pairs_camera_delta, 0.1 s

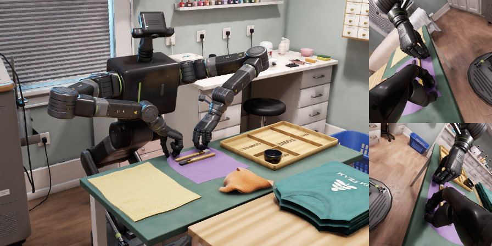R -53 121 1784, -1 94 34, 90 -14 41, 11, tips 15 33 125, 24 61 125, 7 57 126, -10 41 66, -21 39 59. L 74 94 1864, 0 94 35, 70 -25 67, 20, tips 15 -28 125, 23 -63 125, 6 -62 125, -10 -40 66, -21 -39 60. Base. Camera 738, 1 -94 -34

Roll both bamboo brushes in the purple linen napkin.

R: position x=+2 y=+3 z=+2 rotation rx=-0.2 ry=-0.1 rz=+0.3 grip=-7 thumb thumb_x=+0 thumb_y=+6 thumb_z=+0 index index_x=+0 index_y=+1 index_z=+0 middle middle_x=+0 middle_y=-6 middle_z=+0 ring ring_x=+0 ring_y=+0 ring_z=-1 little little_x=-1 little_y=+0 little_z=-1 | L: position x=-2 y=+3 z=-1 rotation rx=+0.2 ry=+0.0 rz=-0.1 grip=-9 thumb thumb_x=+0 thumb_y=-6 thumb_z=+0 index index_x=+0 index_y=+3 index_z=+1 middle middle_x=+0 middle_y=+5 middle_z=+0 ring ring_x=+0 ring_y=+0 ring_z=+0 little little_x=+0 little_y=+0 little_z=+0 | base forward=+0 left=+0 turn_left=+0.0
